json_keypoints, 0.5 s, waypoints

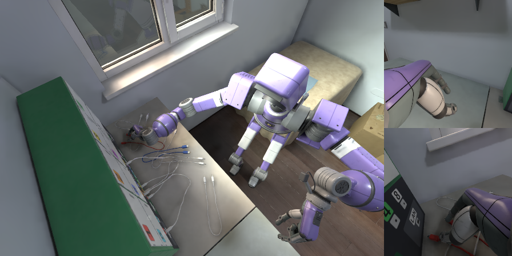R 530 -661 68, 54 -54 -65, -70 -71 0, 12, tips 14 28 125, 15 66 125, 6 43 74, -10 40 66. L 540 201 302, 43 -43 -79, -85 -50 -19, 13, tips 15 -27 124, 15 -67 125, 6 -44 74, -10 -40 66. Base. Camera 717 36 1006, -40 -37 -84, -59 81 -7
{"right": {"points": [464.7, -597.1, 145.9, 541.0, -650.1, 68.3, 518.6, -672.7, 68.2], "thumb": [14.3, 27.7, 124.8], "index": [15.4, 65.6, 125.1], "middle": [6.4, 43.3, 73.8], "ring": [-9.9, 40.3, 65.7]}, "left": {"points": [488.4, 253.7, 396.5, 526.1, 193.3, 298.5, 553.9, 209.6, 304.6], "thumb": [15.2, -27.3, 124.1], "index": [15.1, -66.5, 125.2], "middle": [6.4, -43.6, 74.1], "ring": [-9.9, -39.7, 66.1]}, "base": [0.0, 0.0, 0.000]}

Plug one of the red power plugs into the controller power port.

{"right": {"points": [468.7, -599.8, 125.8, 545.2, -653.0, 48.6, 522.9, -675.6, 48.6], "thumb": [13.7, 27.1, 125.0], "index": [16.9, 66.7, 125.5], "middle": [6.3, 43.4, 73.9], "ring": [-9.9, 40.3, 65.8]}, "left": {"points": [488.0, 254.9, 396.2, 525.8, 193.8, 298.7, 553.7, 210.3, 304.8], "thumb": [15.6, -26.4, 124.4], "index": [15.6, -65.8, 125.4], "middle": [6.3, -43.9, 73.3], "ring": [-9.9, -40.0, 66.7]}, "base": [0.1, -0.1, 0.000]}
